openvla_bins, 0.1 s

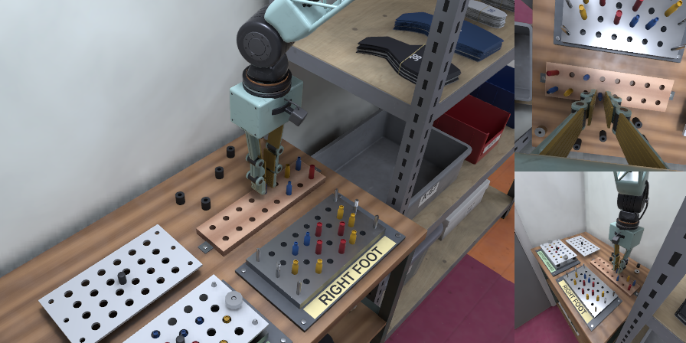R 15 17 1138, -1 74 68, -71 47 -52, 19. Base. Camera 1688, 1 -74 -68

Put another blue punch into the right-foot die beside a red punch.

128 128 128 128 128 128 13 128 128 128
